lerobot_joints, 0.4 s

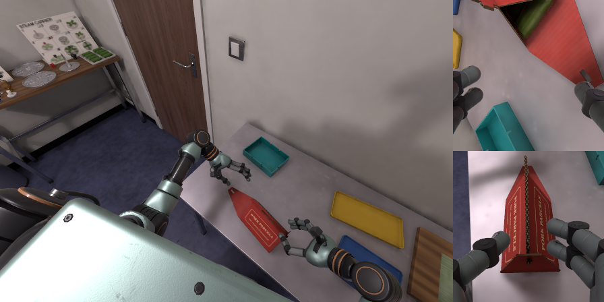R joints -30 6 131 48 -73 29, 338 -95 953, 37 67 -64, 89 -46 2, 35, tips 0 -26 146, 12 25 147, -12 25 146. L joints 11 8 87 52 -98 -73, 473 127 908, -3 -69 -72, -21 71 -67, 89, tips 0 53 146, 12 -53 147, -12 -52 147. Torso joints 817. Base. Camera 121 29 1571, 56 23 -79, 38 -92 0
{"right_j1.pos": -30.1, "right_j2.pos": 6.4, "right_j3.pos": 130.8, "right_j4.pos": 48.1, "right_j5.pos": -73.0, "right_j6.pos": 28.6, "right_grip.pos": 27, "right_thumb_x.pos": 0.0, "right_thumb_y.pos": -26.4, "right_thumb_z.pos": 145.5, "right_index_x.pos": 11.5, "right_index_y.pos": 25.2, "right_index_z.pos": 146.8, "right_middle_x.pos": -11.5, "right_middle_y.pos": 25.2, "right_middle_z.pos": 146.4, "left_j1.pos": 11.5, "left_j2.pos": 8.0, "left_j3.pos": 87.0, "left_j4.pos": 52.2, "left_j5.pos": -98.2, "left_j6.pos": -72.5, "left_grip.pos": 71, "left_thumb_x.pos": 0.0, "left_thumb_y.pos": 53.5, "left_thumb_z.pos": 145.8, "left_index_x.pos": 11.5, "left_index_y.pos": -52.6, "left_index_z.pos": 146.7, "left_middle_x.pos": -11.5, "left_middle_y.pos": -52.5, "left_middle_z.pos": 146.8, "t1.pos": 816.7, "forward.pos": 0.0, "left.pos": 0.0, "turn_left.pos": 0.0}

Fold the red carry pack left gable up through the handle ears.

{"right_j1.pos": -30.0, "right_j2.pos": 6.1, "right_j3.pos": 130.6, "right_j4.pos": 47.6, "right_j5.pos": -73.4, "right_j6.pos": 29.5, "right_grip.pos": 28, "right_thumb_x.pos": 0.0, "right_thumb_y.pos": -26.8, "right_thumb_z.pos": 145.6, "right_index_x.pos": 11.5, "right_index_y.pos": 26.4, "right_index_z.pos": 147.2, "right_middle_x.pos": -11.5, "right_middle_y.pos": 26.4, "right_middle_z.pos": 146.9, "left_j1.pos": 10.9, "left_j2.pos": 8.7, "left_j3.pos": 82.7, "left_j4.pos": 50.5, "left_j5.pos": -92.3, "left_j6.pos": -87.0, "left_grip.pos": 71, "left_thumb_x.pos": 0.0, "left_thumb_y.pos": 53.7, "left_thumb_z.pos": 145.7, "left_index_x.pos": 11.5, "left_index_y.pos": -53.1, "left_index_z.pos": 147.1, "left_middle_x.pos": -11.5, "left_middle_y.pos": -53.2, "left_middle_z.pos": 147.3, "t1.pos": 816.7, "forward.pos": -0.2, "left.pos": -0.1, "turn_left.pos": 0.0}
